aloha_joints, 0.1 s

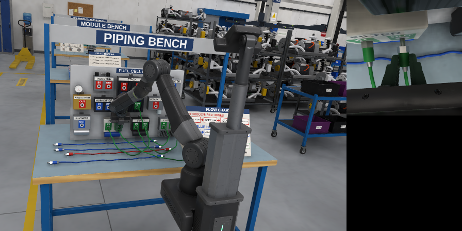R joints -31 49 75 -21 37 47, 674 248 97, 40 -1 -92, -1 -100 1, 15. Torso joints 489. Base. Camera -1044 588 753, 89 -35 -30, -34 -94 11
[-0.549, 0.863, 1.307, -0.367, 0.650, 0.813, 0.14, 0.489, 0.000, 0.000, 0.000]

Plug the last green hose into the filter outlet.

[-0.544, 0.875, 1.283, -0.358, 0.659, 0.799, 0.00, 0.489, 0.000, 0.000, 0.000]
